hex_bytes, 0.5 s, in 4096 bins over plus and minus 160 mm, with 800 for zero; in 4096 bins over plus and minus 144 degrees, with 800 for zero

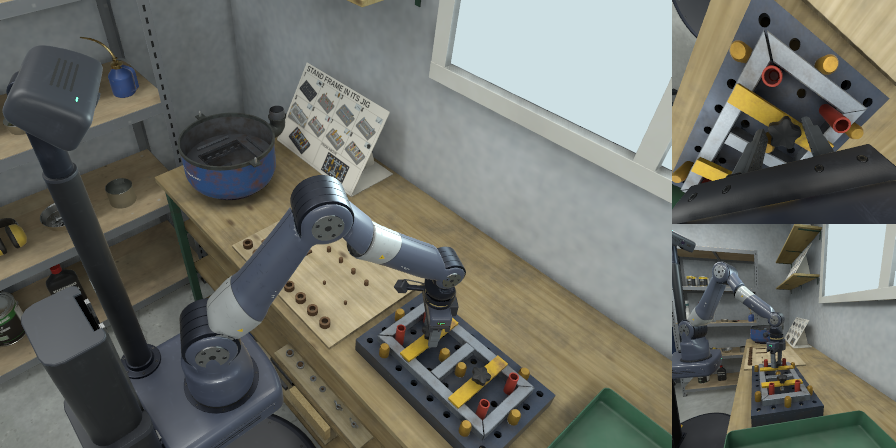R 230 1068 768, 0 100 0, -1 0 100, 51. Base. Camera 1169, 0 68 73, 100 -1 0

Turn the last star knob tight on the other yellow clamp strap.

8067FC8008027FF48A88A800800800
